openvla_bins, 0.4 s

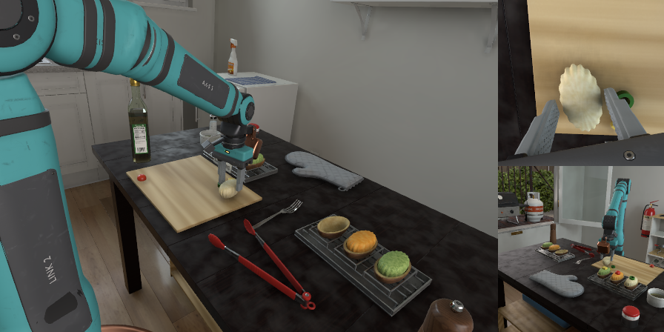R -54 49 855, -8 90 44, -82 -31 48, 54. Camera 474, 8 -90 -44

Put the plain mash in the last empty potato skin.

128 131 129 128 128 128 111
